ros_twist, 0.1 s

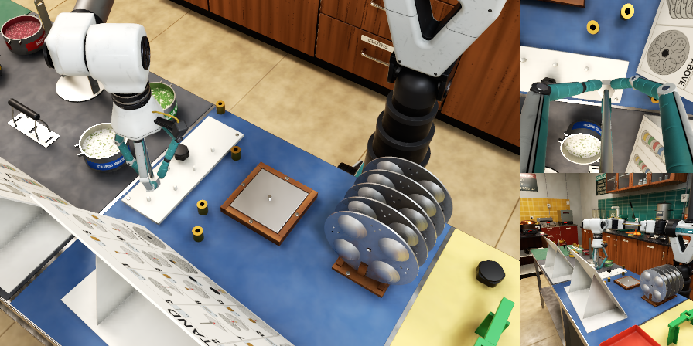R 566 -319 83, 0 0 -100, 90 -44 0, 17, tips 0 -14 198, 12 6 198, -15 9 199. Base. Camera 991 162 879, -53 -32 -79, -51 86 0

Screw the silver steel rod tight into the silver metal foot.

twist: {linear: {x: -0.086, y: 0.155, z: 0.007}, angular: {x: 0.01, y: 0.00, z: 0.62}}
gripper: {position: 0.001}
thumb: {thumb_x: 0.000, thumb_y: 0.014, thumb_z: -0.009}
index: {index_x: -0.019, index_y: -0.011, index_z: -0.015}
middle: {middle_x: 0.020, middle_y: -0.011, middle_z: -0.010}
cmd_vel: {linear: {x: 0.000, y: 0.000}, angular: {z: 0.00}}
